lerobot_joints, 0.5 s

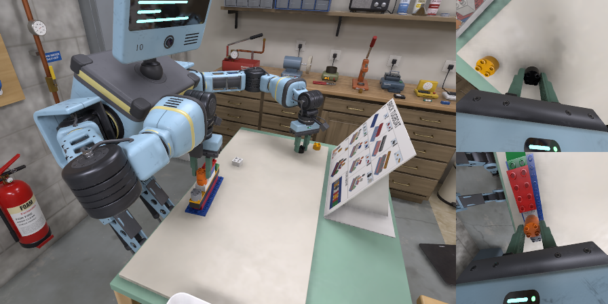R joints 132 39 -85 130 -74 94 -5, 358 -134 121, 1 0 -100, 99 11 1, 30. L joints 120 43 -92 79 -89 89 -10, 598 298 29, 0 0 -100, -72 -69 0, 31. Torso joints 383. Base. Camera 648 -690 571, -30 80 -52, 93 37 3
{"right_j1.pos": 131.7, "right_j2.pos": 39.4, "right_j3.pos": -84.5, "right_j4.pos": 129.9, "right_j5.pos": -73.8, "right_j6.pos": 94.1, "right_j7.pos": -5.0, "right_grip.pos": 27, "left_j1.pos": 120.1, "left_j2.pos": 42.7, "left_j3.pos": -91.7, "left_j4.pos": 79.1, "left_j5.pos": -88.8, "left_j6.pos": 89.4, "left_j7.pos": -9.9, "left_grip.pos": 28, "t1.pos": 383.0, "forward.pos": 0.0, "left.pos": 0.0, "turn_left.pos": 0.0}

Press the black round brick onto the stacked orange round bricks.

{"right_j1.pos": 129.9, "right_j2.pos": 39.5, "right_j3.pos": -85.9, "right_j4.pos": 130.7, "right_j5.pos": -76.4, "right_j6.pos": 93.2, "right_j7.pos": -4.7, "right_grip.pos": 19, "left_j1.pos": 120.2, "left_j2.pos": 42.3, "left_j3.pos": -91.7, "left_j4.pos": 78.5, "left_j5.pos": -88.8, "left_j6.pos": 89.5, "left_j7.pos": -10.1, "left_grip.pos": 0, "t1.pos": 382.3, "forward.pos": 0.0, "left.pos": -0.2, "turn_left.pos": 0.0}
